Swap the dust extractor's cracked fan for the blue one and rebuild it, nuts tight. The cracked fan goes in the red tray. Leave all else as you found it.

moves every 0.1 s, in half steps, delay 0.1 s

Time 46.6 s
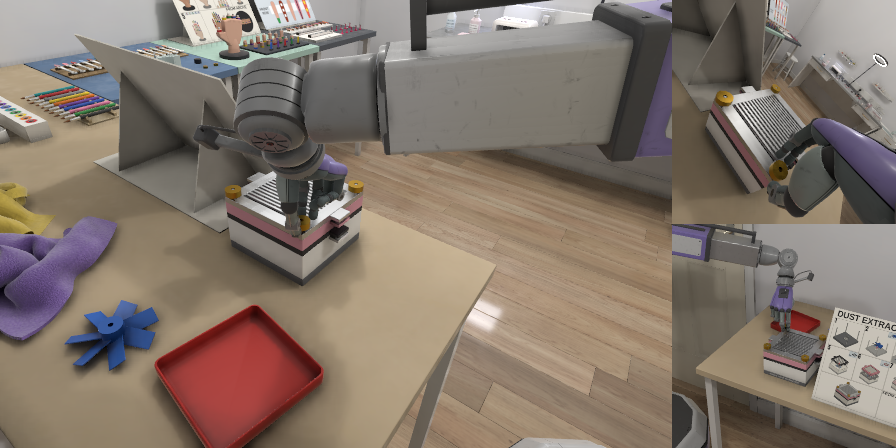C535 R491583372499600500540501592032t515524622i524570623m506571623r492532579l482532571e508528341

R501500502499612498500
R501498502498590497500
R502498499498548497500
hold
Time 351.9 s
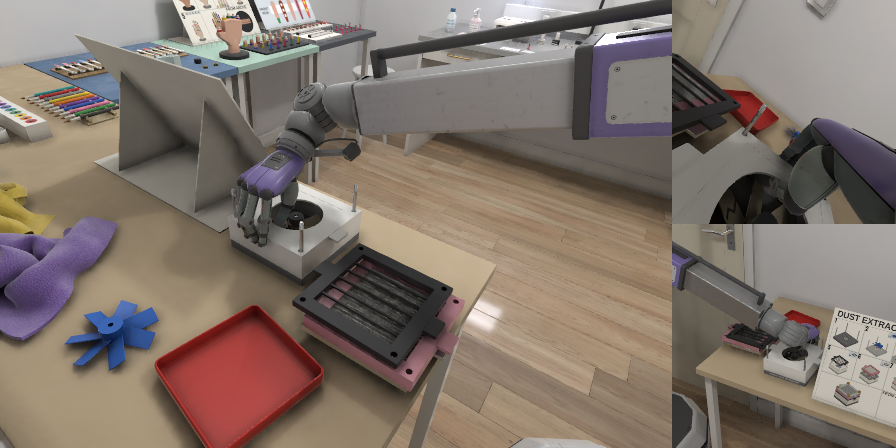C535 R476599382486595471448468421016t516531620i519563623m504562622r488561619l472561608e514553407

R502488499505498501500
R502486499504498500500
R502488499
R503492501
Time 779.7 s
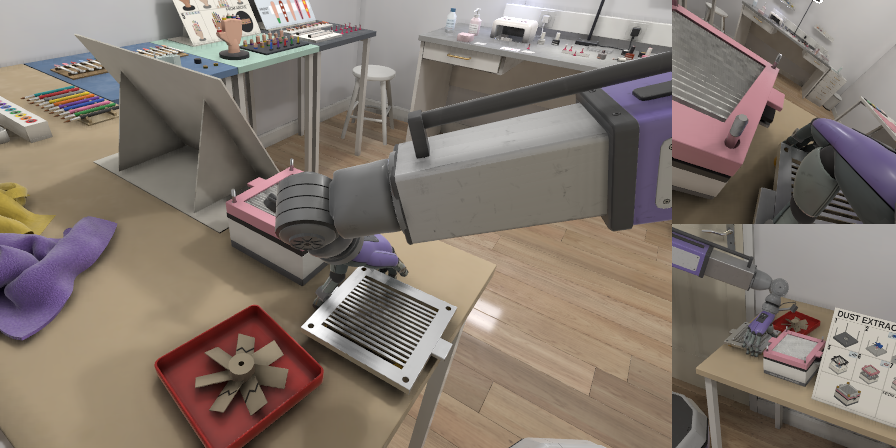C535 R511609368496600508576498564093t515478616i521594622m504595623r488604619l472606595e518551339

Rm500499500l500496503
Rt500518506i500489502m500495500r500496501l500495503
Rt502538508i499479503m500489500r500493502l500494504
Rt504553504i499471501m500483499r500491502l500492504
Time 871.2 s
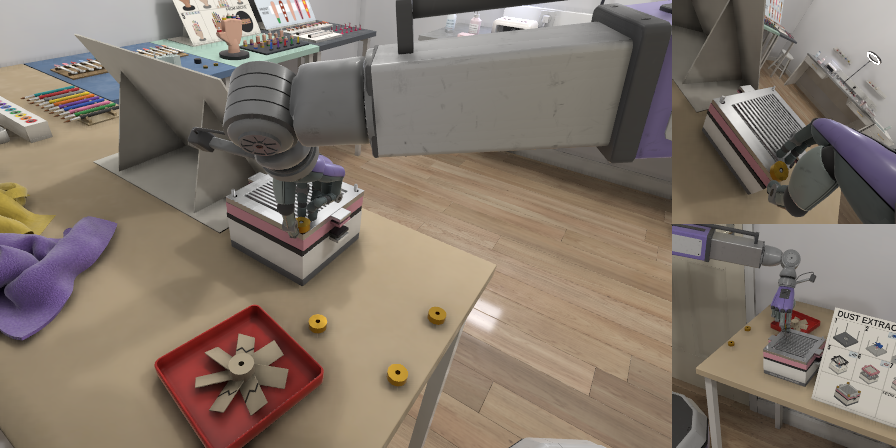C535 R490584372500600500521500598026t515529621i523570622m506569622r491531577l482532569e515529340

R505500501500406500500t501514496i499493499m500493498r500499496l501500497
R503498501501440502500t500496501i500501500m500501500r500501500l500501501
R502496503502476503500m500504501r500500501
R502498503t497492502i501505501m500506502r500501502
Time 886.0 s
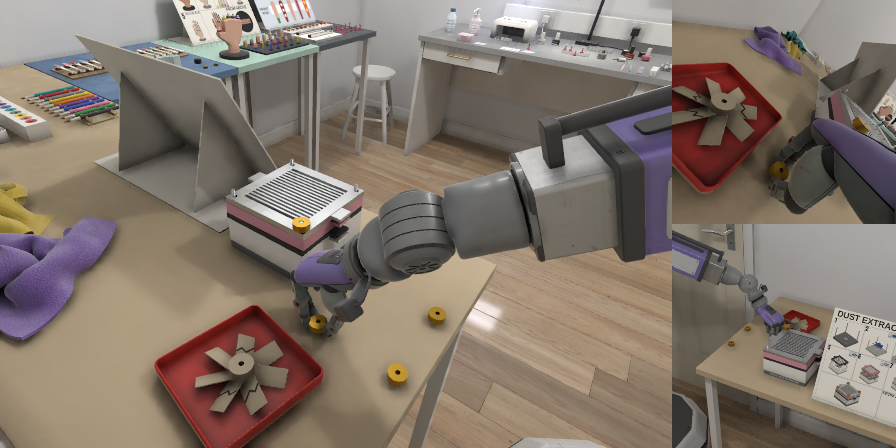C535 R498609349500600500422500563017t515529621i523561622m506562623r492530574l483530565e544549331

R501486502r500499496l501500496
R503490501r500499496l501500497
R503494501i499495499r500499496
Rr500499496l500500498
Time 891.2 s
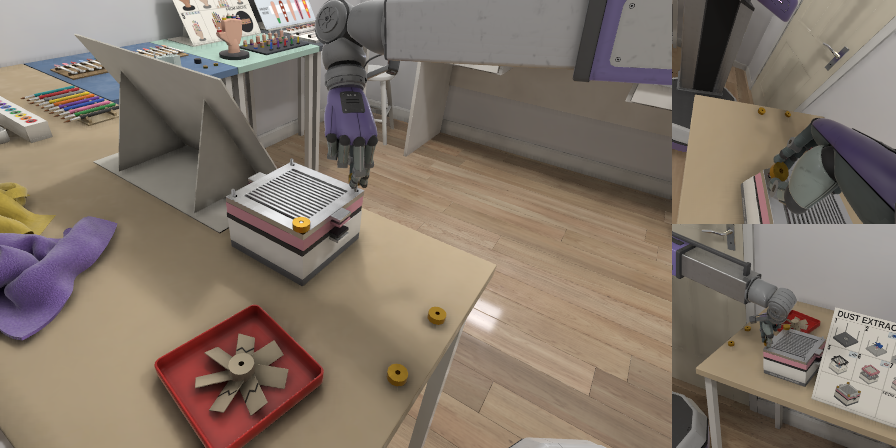C535 R512580400500600500517500401018t514529622i523560622m507562623r492529564l483531556e523526411

hold
R502500499
R502502499
R502506499
R502510499
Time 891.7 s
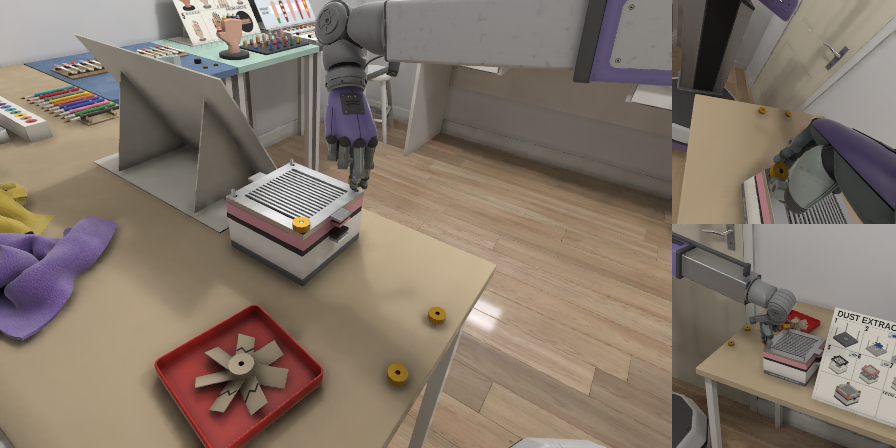C535 R512581400500600500517500401018t514529622i523560622m507562623r492529564l483531556e523527411

R502510499
R502506499
R502502499
Rt501515496
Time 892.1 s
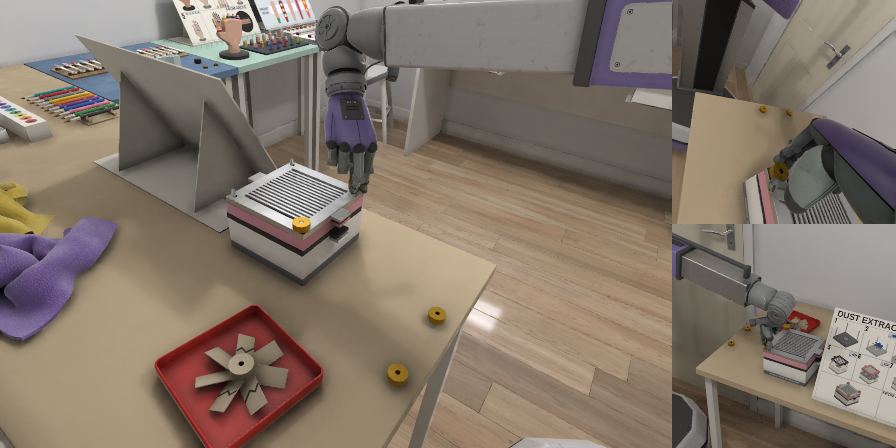C535 R512583400500600500517500401018t514528622i523560622m507561622r492529564l483531556e523529411

Rt501517494i499494498m499490496
Rt501519493
R500500500500508500500t501520493i499493498m499489495
R500500500500544500500
R501500497500582500500
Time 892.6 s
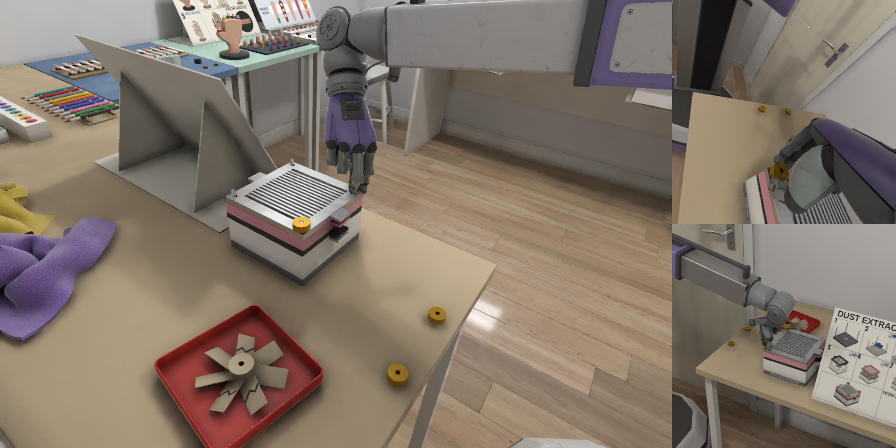C535 R512583400500600500511500401017t514529622i524560622m506561622r492529564l483531556e523529411

R501500497500604500500
R501500497500608500500
R502500499501610502500
R500500500501608502500
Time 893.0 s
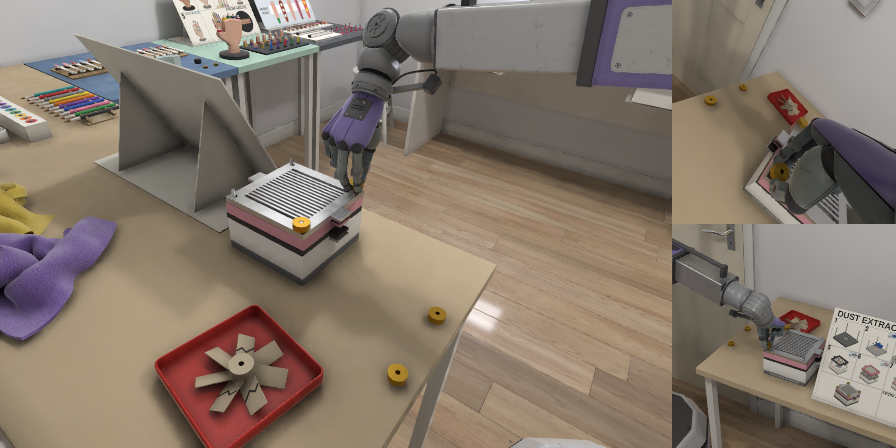C535 R511583399501600500441501419017t513528622i524559622m506561622r492529564l483531556e540528408

R500500500501608502500
R502500499501608502500
R502500499501608502500
R502500499501608502500t504520493
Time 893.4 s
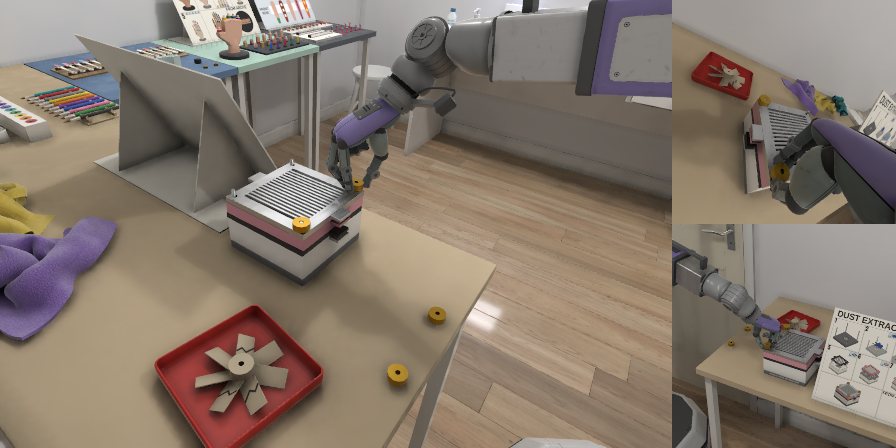C535 R511583399501600499401501485017t512529621i524559622m506562623r492529564l483531556e555528394

R502500499503602501500
R502500499503596501500t505519494m499487495
R502500499503594501500
R502500499503594501500
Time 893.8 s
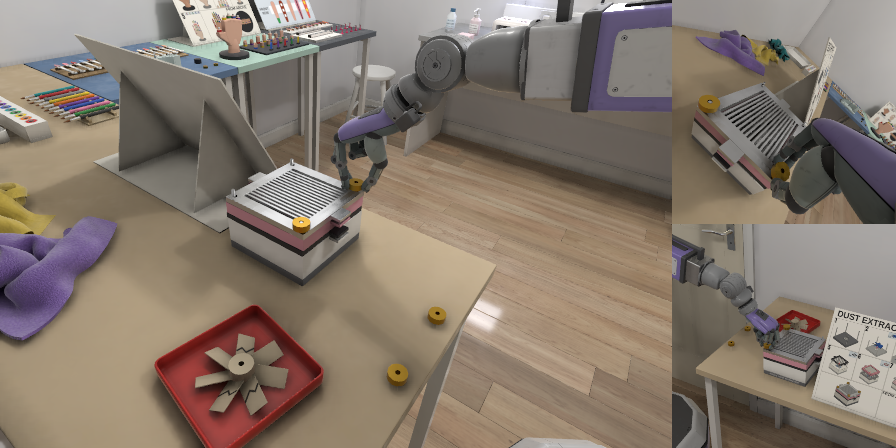C535 R511583400500600499417501555017t513530621i524560622m506563623r492529564l483531556e557527376

R502500499502596499500
R500500500502602499500
R500502500502608499500t504517494i498491498m500486494
R502500499503608498500
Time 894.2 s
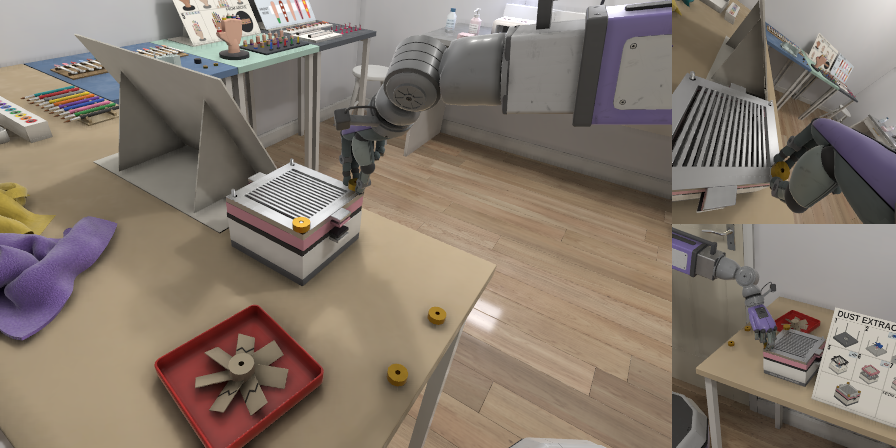C535 R511583400499600499474501596017t514530621i524561622m505563623r492529564l483531556e546527365

R503500501501610497500
R500500500501610497500
R502500499501608497500
R502500499499608498500
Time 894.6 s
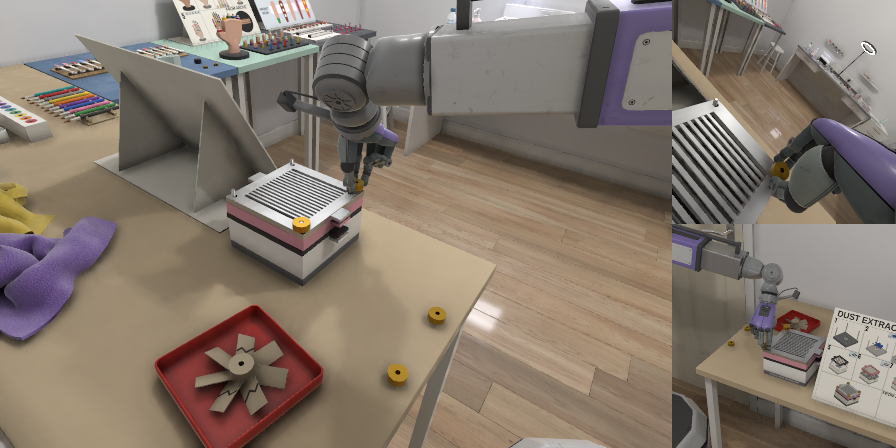C535 R511583400499600501559500581017t515530622i523561623m505562623r492529564l483531556e521528366

R502500499499608498500t501517494
R502500499499608498500
R502500499499588498500
R501500497497546499500
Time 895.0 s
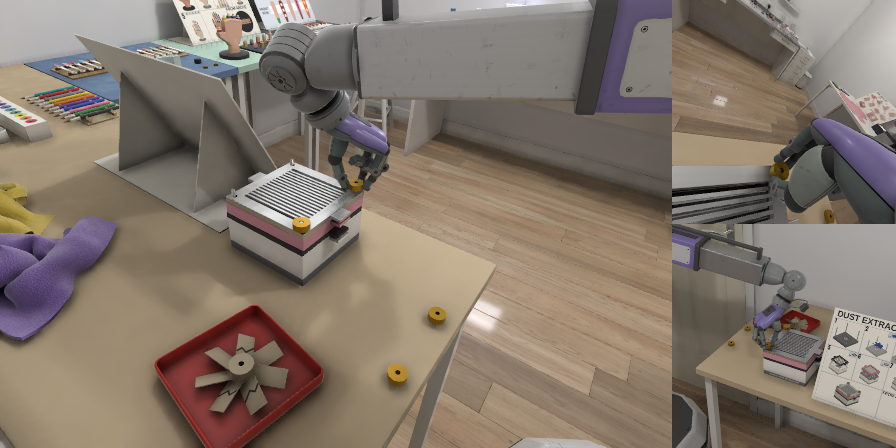C535 R512583400499600501596500527017t515530622i523561623m505562623r492529564l483531556e510529376

R501500497497516499500
hold
hold
R501498497499496498500t500510497i499495499m500493497
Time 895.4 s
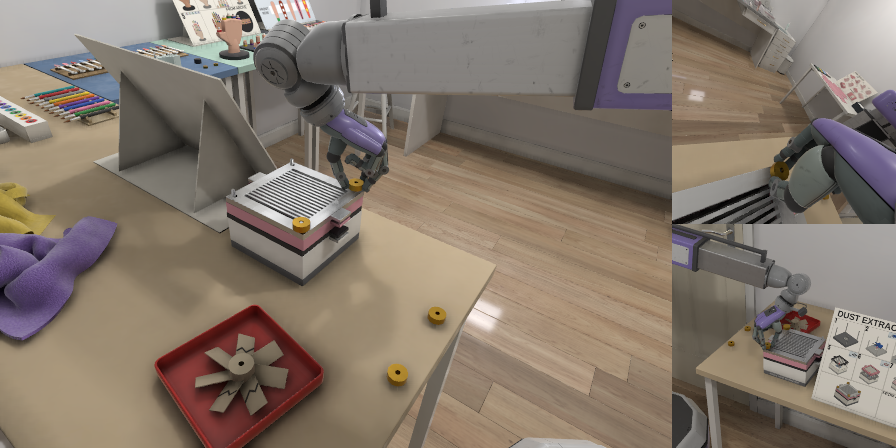C535 R512583400500600500599500514017t515530622i523561623m505562623r492529564l483531556e507529382

R501496497500484500500t500501500i500499500m500499500r500500499
R501496497498450501500t500499500i500501500m500501500r500500501
R502496499498414501500r499500500
R502496499500394500500t499499500i499500500m500501500r500500499
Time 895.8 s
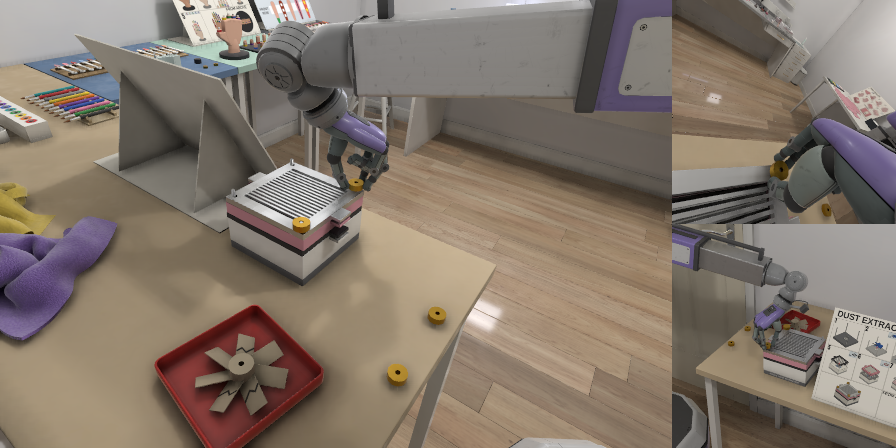C535 R511583400500600499593500538020t516528622i524563623m505564623r492529565l483531556e509529378

R502496499503388501500t499499500i499500500r500500499
R502496499503390501500t499496500i500503500m500504500
R502498499501390502500t500495500i501509500m500506500r499501506l500500506
R502498499501390502500t500497500i501510500m501506500r499501507l500500505
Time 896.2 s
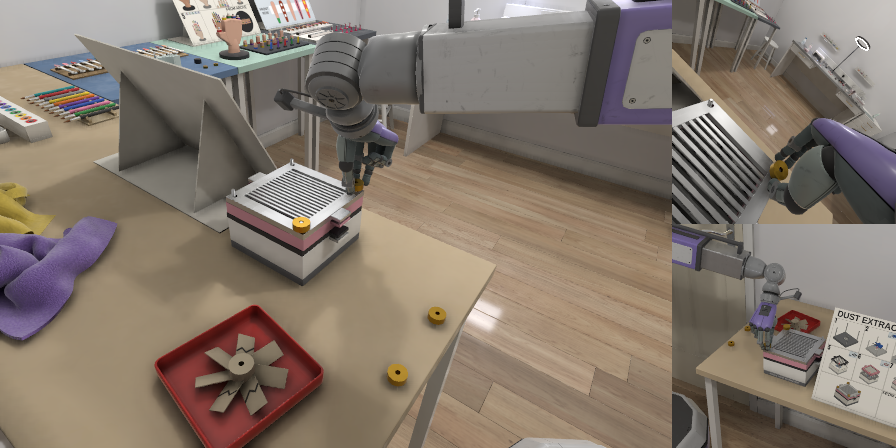C535 R511583400500600499537500593025t515526622i523566623m505566623r492529565l483531557e525528365

R504498500501390502500i500504499r499501505l499501509
R504496500501390502500t500501500r500501503l500501505
R503496501501390502500i500497500r500501503
R503496501501396502500r500501503l500501502
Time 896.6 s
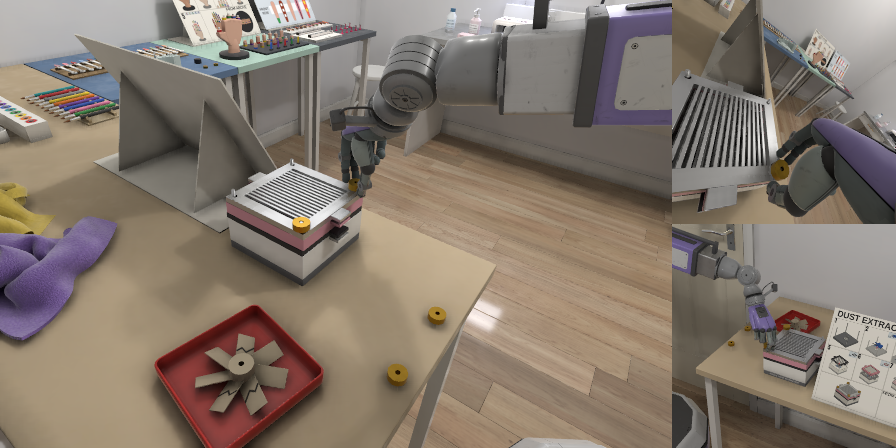C535 R511583400501600499459501591032t515524622i523572623m506571623r492530572l482531564e545527364

R504498502499402503500r500501503l500501502
R504498502499404503500r500501503l500501502
R502496503499404503500l500501502
R502496503499402503500r500500502l500500504
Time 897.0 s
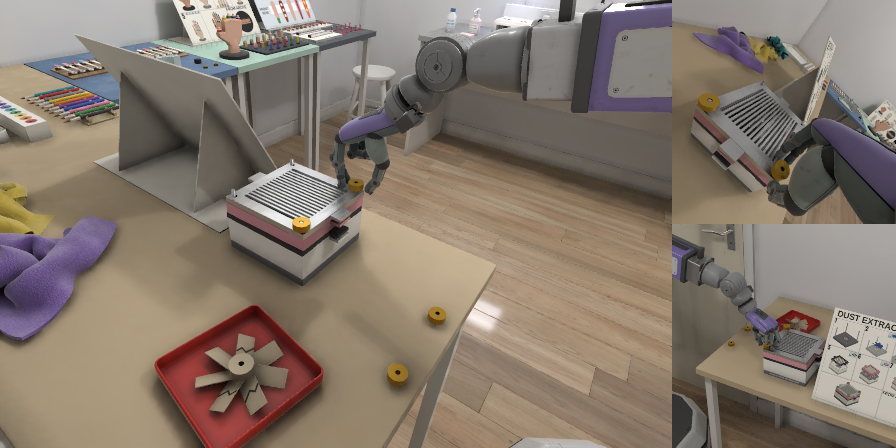C535 R512583400502600500409501542031t515525622i524570623m506571623r492531576l482532567e557527375

R502498503498396504500l500500504
R501498502497392502500l500500501
R499498503498390501500l500500501
R501498502498388501500l500500501
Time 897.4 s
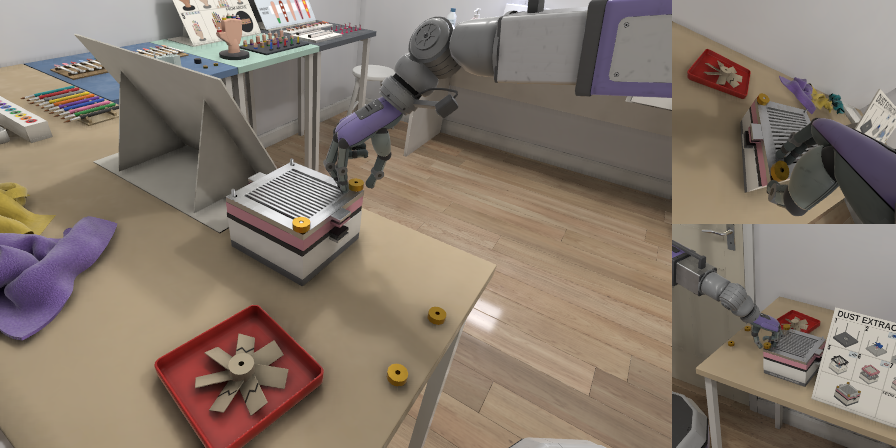C535 R512583400501600501405501468031t515525622i524570623m506571623r492531578l482532569e556528393

R501498502497390499500
R501498502497390499500
R501498502497388499500
R501498502499390498500
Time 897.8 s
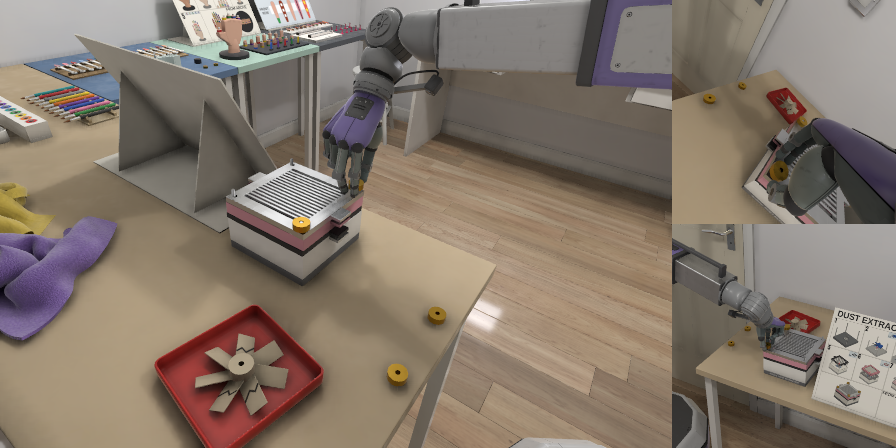C535 R511583400499600501458501409031t515525622i524570623m506571623r492531578l482532570e541528408

R501498502499390498500
R501498502498408497500
R500498500498452497500
R502498499
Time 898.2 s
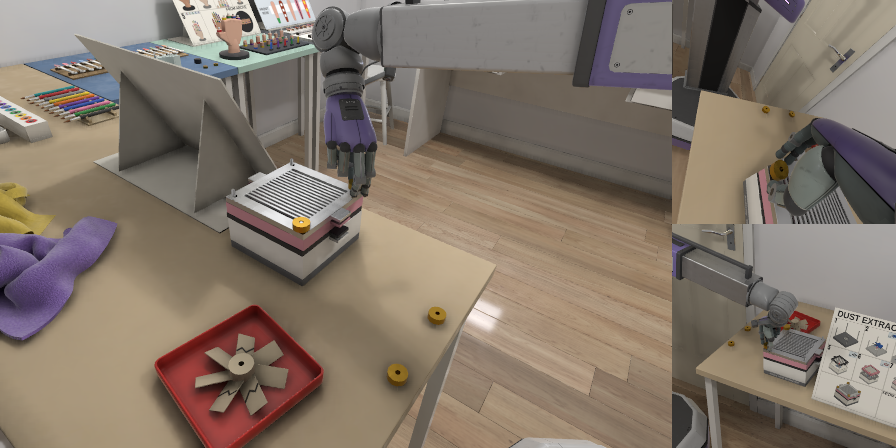C535 R511583400500600500525500403031t515525622i524570623m506571623r492531578l482532570e522529411

hold
hold
Rt500503500i500496500m500496500
Rt500505500i500494500m500494500
Rt500505500i500494500m500494500
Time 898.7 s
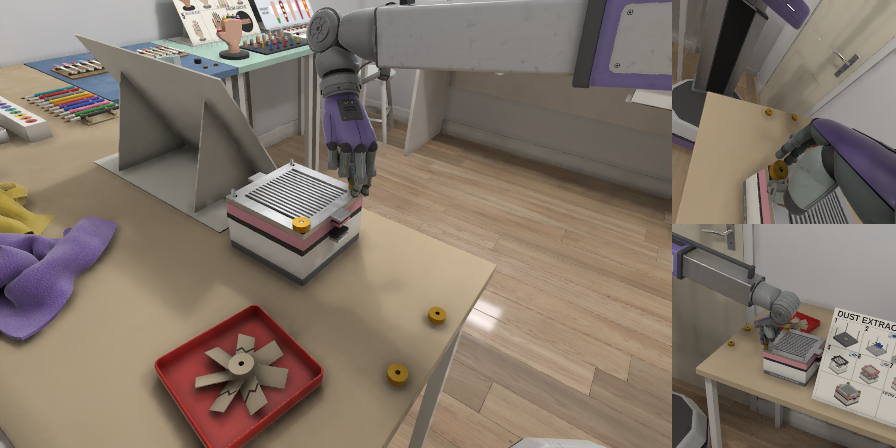C535 R511583400500600500527500404026t515527622i524567623m506568623r492531578l482532570e520529411

Rt500505500i500493499m500494499
Rt500499500i500494499m500494500
Rt500501500i500499500m500499500
Rt501509497i499497499m500496498r500500498l501500499
Rt501518494i498493498m500493496r500499496l501499497
Rt502519493i498491498m500491496l502499496
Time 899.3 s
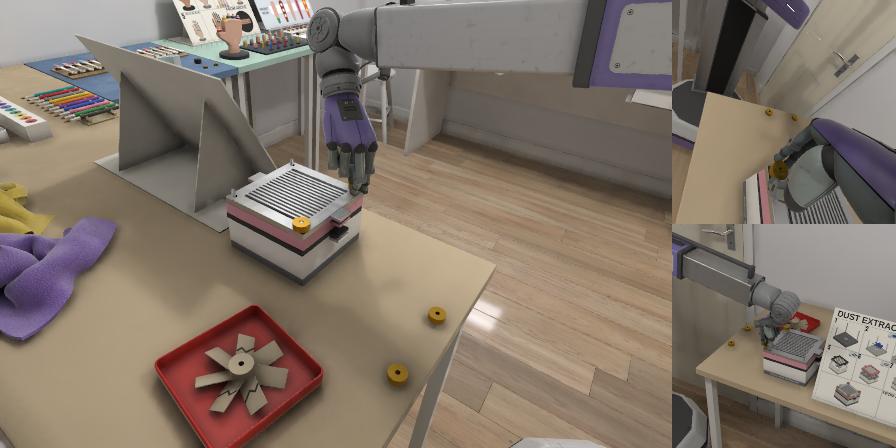C535 R511583400500600500527500404019t515529622i524563623m506563623r492531578l482532570e520529410

Rr500499496l502499496
R503498501501520502500i499491498r500499496l502500496
R503498501501562502500r500499496l501499496
R502498499500596500500t502518493i499490497m499490496r500499496l501499496
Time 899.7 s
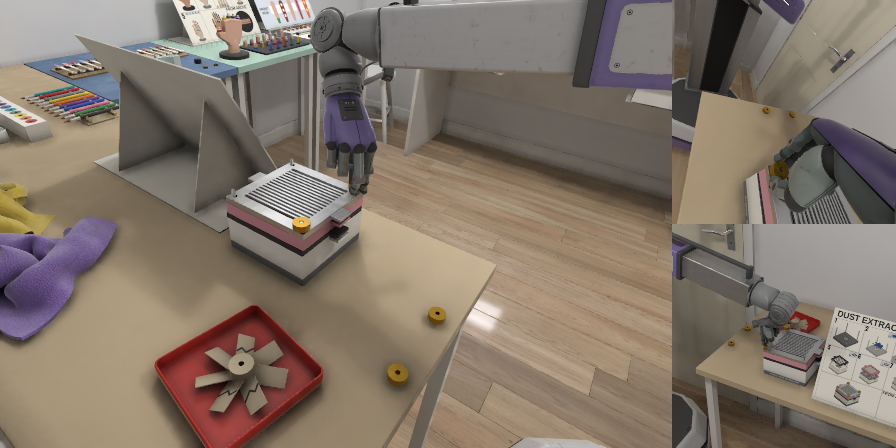C535 R511583400500600500516500401017t515531621i524562623m506563623r492530573l484531564e521529411

R502498499500610500500t502520493m499489496r500499496l501499496
R503498501501610502500r500499496
R503498501501610502500t503520493i497490498m500491496r500499496l500500498
R502498499501612502500t504520493r500499496
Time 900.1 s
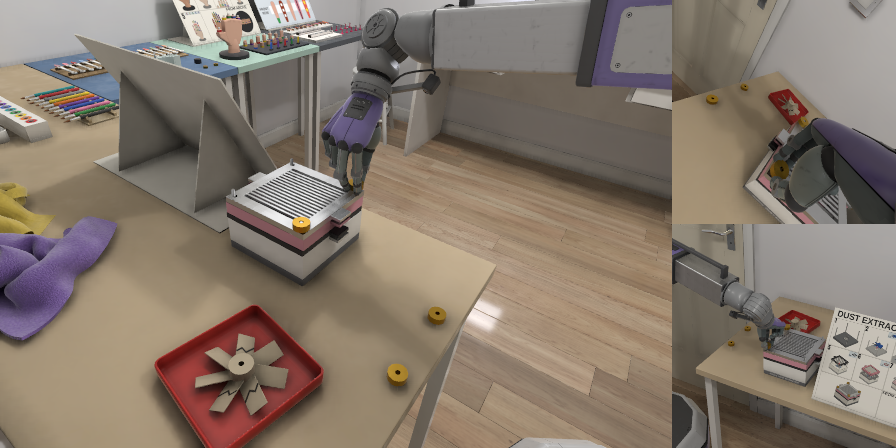C535 R512583400501600500442501419016t514531621i525562623m505563623r492529569l484530560e540529409

R502498499501612502500
R502498499501610502500r500500496l500501499
R502498499501610502500
R502498499504608502500
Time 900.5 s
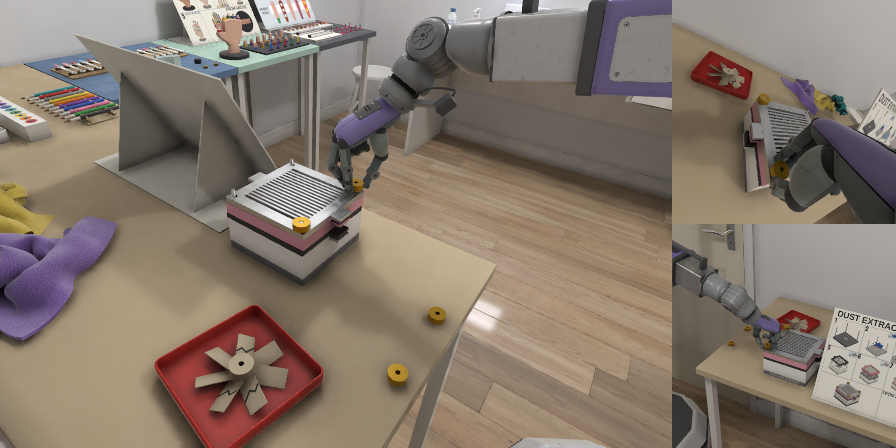C535 R511583400501600499401501486016t514531622i524562623m505562622r492528566l483530558e555528394

R503498501504602502500
R502498499503598501500
R502498499502594499500
R502498499503592501500
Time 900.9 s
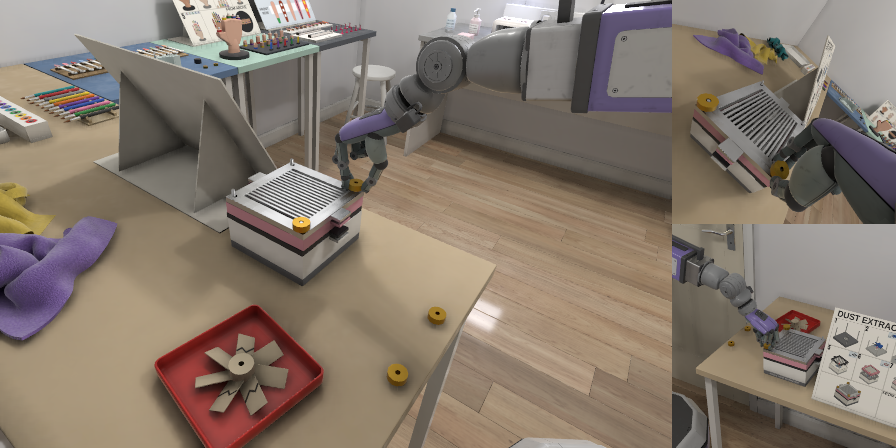C535 R511583400501600499417501556016t514531622i524562623m505563622r492528565l483531557e557527376

R502498499503598501500
R502498499502604499500
R502498499503610498500
R503498501503610498500
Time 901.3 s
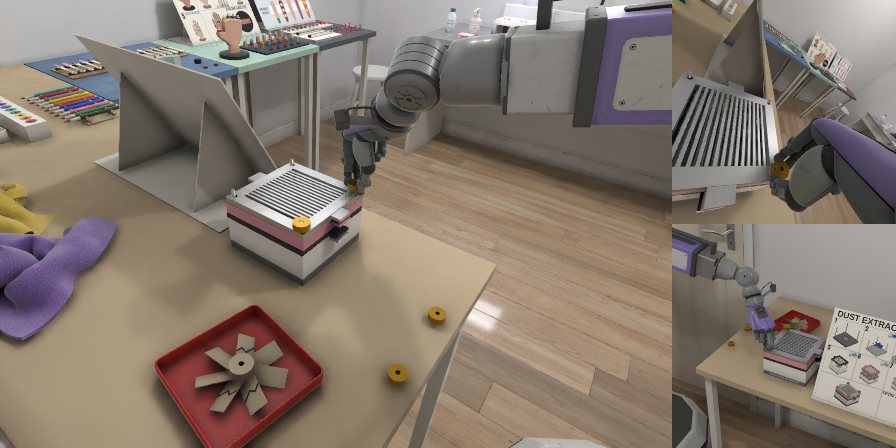C535 R511583400499600499476501597016t514531622i524562623m505563622r492528565l483531557e547528365

R501498502502612499500
R501498502501610497500
R502498499501610497500
R502498499499610498500t505520492i498489497r499501498l501500500
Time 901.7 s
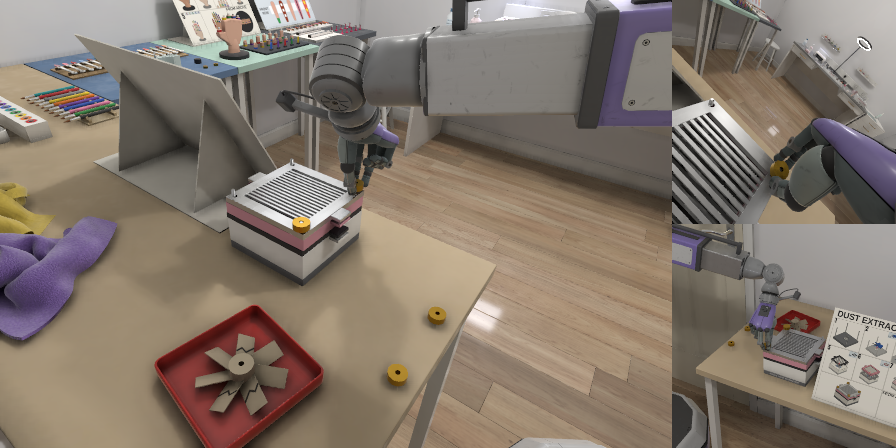C535 R511583400499600500562500578016t515531622i524562623m505562622r492528565l483531557e521529366

R502498499499610498500
R501498502499608498500
R501498502499578498500
R501496502499534498500
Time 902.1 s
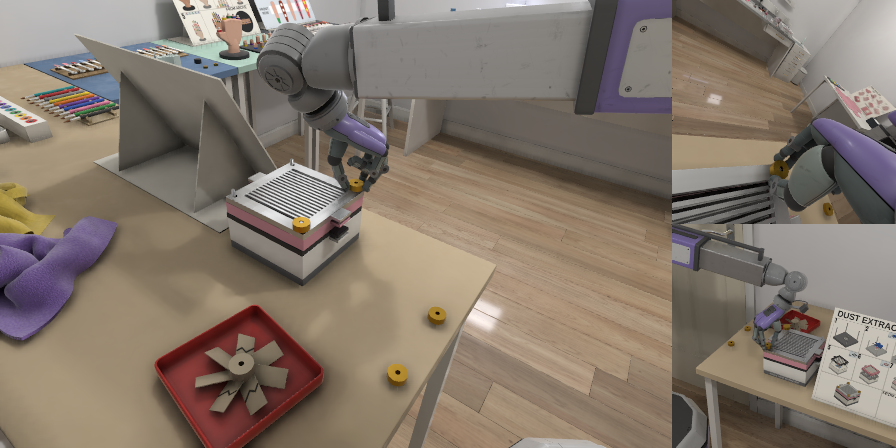C535 R511584400500600501598500522016t516531622i524562623m505563622r492529564l483531557e509529377

Rt503518493
R503498501t502513496i498491498m501494498
Rt502512496i498492498l500500501
R503496501498498501500t501505498i499496499m500497499r500500499l501500500
R503496501498492501500t500501500i501500500m499500500r501500500l501500500
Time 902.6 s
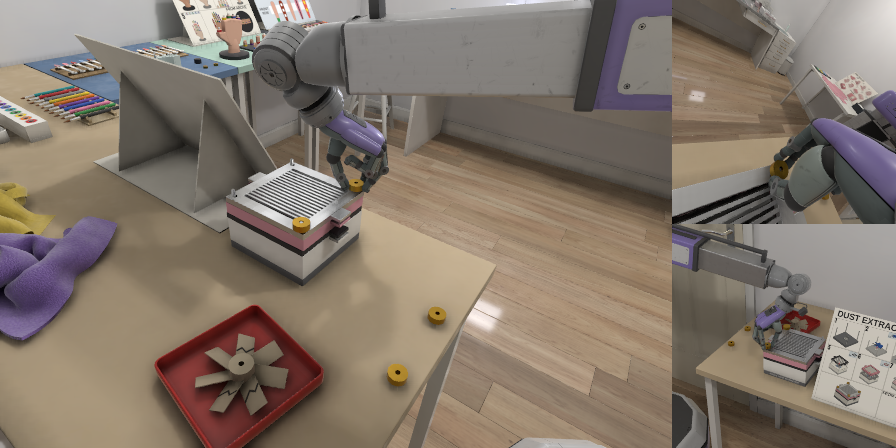C535 R511583400500600500599500515017t516531622i524563623m506563623r492529564l483531557e507529381

R503496501500462500500t500500499i500501500r500500501l501500500
R503496501500422500500t500500499m500501500r499500500
R503496501500400500500i499501500r499500500
R502496499500392500500t500499500i500502500m500502499
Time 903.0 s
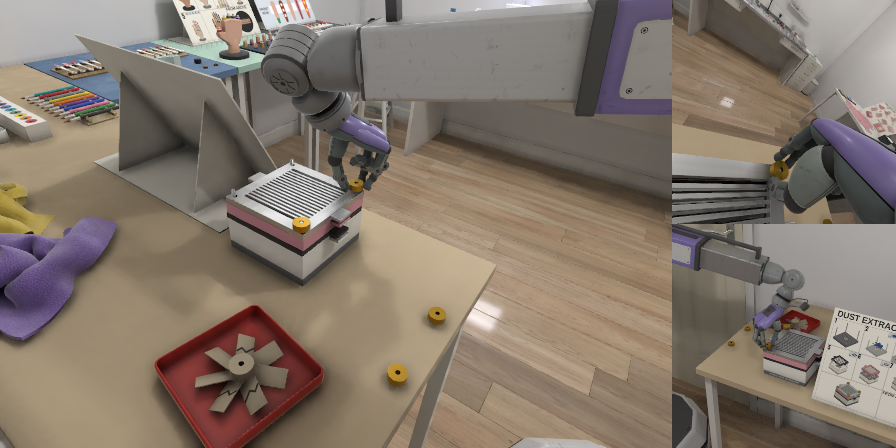C535 R511583400500600499581500559021t516528622i524564623m505564623r492529565l483530556e514529371

R502498499501390502500t499496500i500506500m500506500r500500502l500500502
R502498499501390502500t499495500r500500503l500500505
R503498498501390502500t499497500m501504500r500502509l499501510
R503498498501392502500l500501507
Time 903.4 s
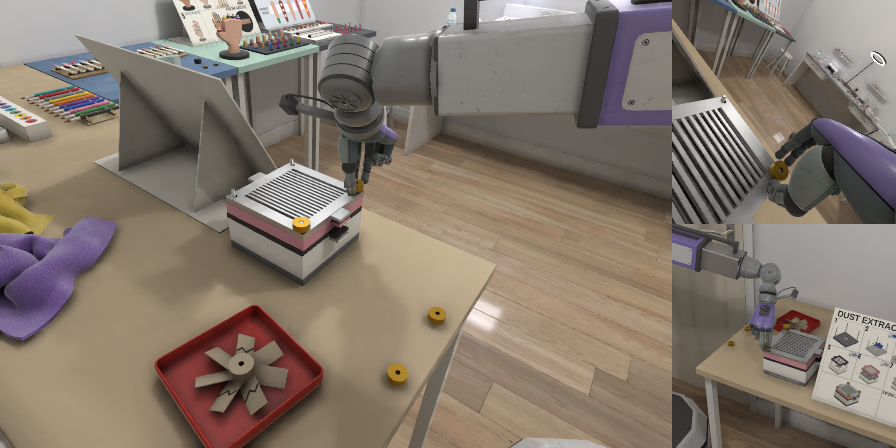C535 R511583400501600499524501597030t515524622i524570623m505570623r492529568l483530559e528528364

R503498498499390503500r499501506
R503498501499390503500r499501503l500501502
R503498501500394504500r499501503l500501502
R503498501500402504500r500501503l500501502
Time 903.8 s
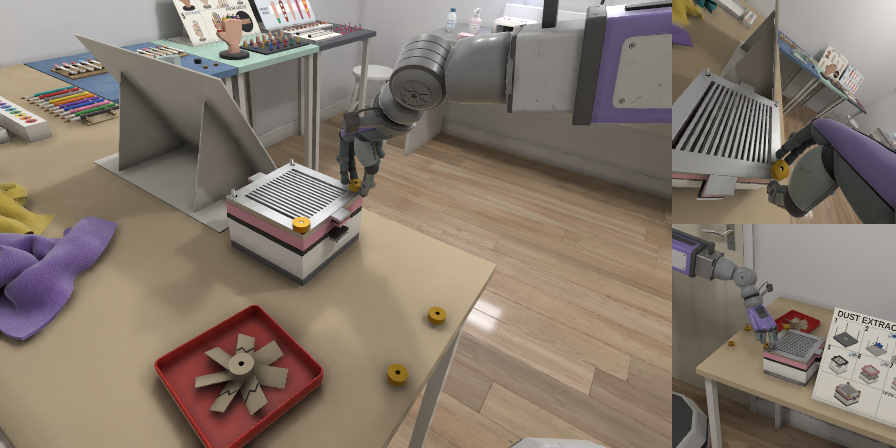C535 R511583400502600500447501585031t515524622i524570623m506570623r491531575l482532566e548527366

R502498503499404503500l500501502
R502496503498404504500l500500504
R501496502498406504500
R501498502497400502500
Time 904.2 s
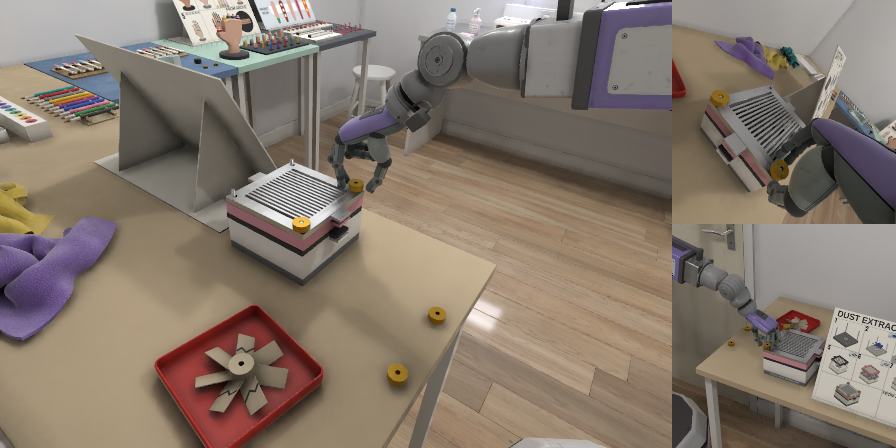C535 R512583400501600501405501530031t515524622i524570623m506570623r491531578l482532569e558527378

R501500502497394502500
R499498503497392502500
R498496501497390502500
R500496500497390499500
